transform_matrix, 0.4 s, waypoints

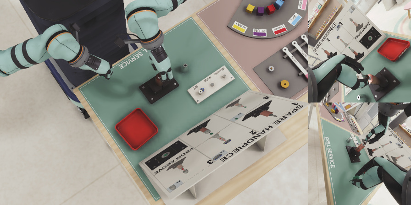R 389 -87 77, 4 3 -100, 83 55 5, 2, tips 12 28 104, 14 47 105, 6 38 53. L 495 42 126, 0 1 -100, -100 -4 0, 24, tips 13 -21 104, 20 -58 106, 5 -58 105. Base. Camera 835 -232 1234, -24 18 -95, 58 82 1
right matrix: -0.552 0.833 0.043 0.389 0.834 0.551 0.031 -0.087 0.002 0.053 -0.999 0.077; gripper: 0.002; thumb: 0.012 0.028 0.104; index: 0.014 0.047 0.105; middle: 0.006 0.038 0.053
left matrix: 0.040 -0.999 -0.001 0.495 -0.999 -0.040 0.012 0.042 -0.012 0.001 -1.000 0.126; gripper: 0.024; thumb: 0.013 -0.021 0.104; index: 0.020 -0.058 0.106; middle: 0.005 -0.058 0.105
base: 0.000 0.000 0.000

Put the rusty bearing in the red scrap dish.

right matrix: -0.551 0.833 0.043 0.389 0.834 0.551 0.025 -0.086 -0.003 0.050 -0.999 0.077; gripper: 0.000; thumb: 0.013 0.037 0.102; index: 0.015 0.038 0.102
left matrix: 0.039 -0.999 0.001 0.496 -0.999 -0.039 0.008 0.044 -0.008 -0.001 -1.000 0.108; index: 0.020 -0.057 0.105
